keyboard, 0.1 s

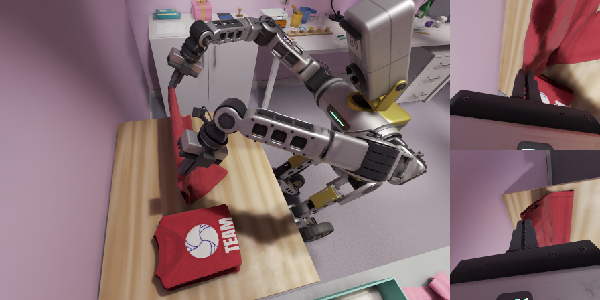R -173 469 682, -53 84 -13, 81 55 19, 3. L -83 470 303, -53 84 -12, 82 54 19, 4. Base. Camera 1455, 4 78 62, 100 -5 0

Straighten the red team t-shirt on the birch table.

R> d2 f3 L> d2 f3 w1
